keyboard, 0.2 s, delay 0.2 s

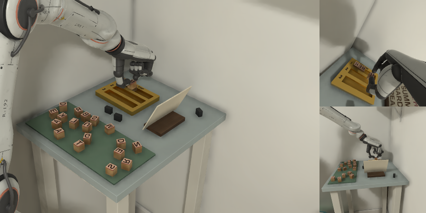R -48 700 1179, 7 99 7, 67 -10 74, 7, tips 25 47 155, 25 86 157, 9 64 89, -15 61 79, -31 60 72. Camera 769, 3 55 83, 100 -6 0

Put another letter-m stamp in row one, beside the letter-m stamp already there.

> d3 f6 w9 x7
